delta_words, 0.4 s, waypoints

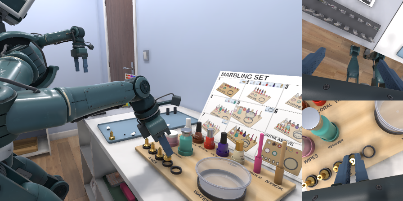R 45 271 497, 42 90 11, 26 0 -97, 11. L -410 72 1094, 0 100 0, 67 0 -74, 110. Base. Camera 335, 0 23 97, 100 1 0

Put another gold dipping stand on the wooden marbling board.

R down 3 away 1 close 11 L right 0 B500500500
